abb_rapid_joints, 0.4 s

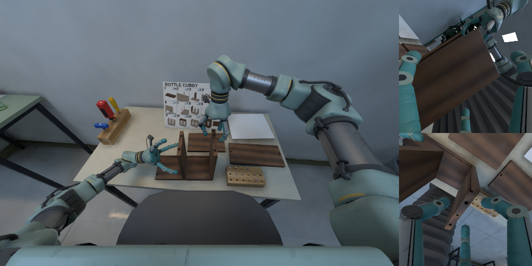R joints 87 21 -81 95 -127 125 -58, 467 -66 268, -16 0 -99, -1 -100 0, 64, tips 0 -40 147, 34 20 146, -34 20 147. L joints 27 39 -50 72 -43 89 -143, 436 119 170, -1 -96 28, 0 28 96, 142, tips 0 88 143, 76 -44 143, -76 -44 144. Torso joints 395. Base. Head 0 49. Camera 105 1 686, 66 0 -76, 0 -100 0
T_ROB_R: MoveAbsJ [87.3,21.4,-81.4,95.0,-126.9,124.6,-58.4], vmax, fine, tool0;
T_ROB_R: g_MoveTo 63.6;
T_ROB_R: Set_thumb [0.0,-40.0,146.7];
T_ROB_R: Set_index [34.4,19.8,146.2];
T_ROB_R: Set_middle [-34.4,19.7,146.6];
T_ROB_L: MoveAbsJ [27.0,38.7,-50.4,72.2,-43.4,89.4,-143.5], vmax, fine, tool0;
T_ROB_L: g_MoveTo 142.1;
T_ROB_L: Set_thumb [0.0,88.1,143.0];
T_ROB_L: Set_index [76.4,-43.8,143.4];
T_ROB_L: Set_middle [-76.3,-43.9,143.6];
Set_torso [394.6];
Set_base [0.0,0.0,0.0];
Set_head [0.1,48.8];

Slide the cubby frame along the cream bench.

T_ROB_R: MoveAbsJ [87.3,21.7,-81.4,95.1,-126.8,124.5,-58.6], vmax, fine, tool0;
T_ROB_R: g_MoveTo 64.3;
T_ROB_R: Set_thumb [0.0,-40.5,146.8];
T_ROB_R: Set_index [35.0,19.4,146.7];
T_ROB_R: Set_middle [-34.7,19.7,146.7];
T_ROB_L: MoveAbsJ [27.0,38.5,-50.4,72.3,-43.5,89.0,-143.3], vmax, fine, tool0;
T_ROB_L: Set_index [76.7,-43.9,143.3];
T_ROB_L: Set_middle [-76.5,-44.0,143.5];
Set_base [0.0,-0.1,0.0];
